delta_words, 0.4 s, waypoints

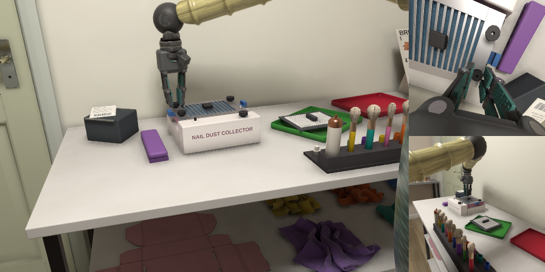R -102 277 1022, 0 100 0, -95 0 -32, 22. Base. Camera 387, -2 37 93, 100 4 0

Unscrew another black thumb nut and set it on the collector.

R right 0 tipaway 0 close 3 B500500500
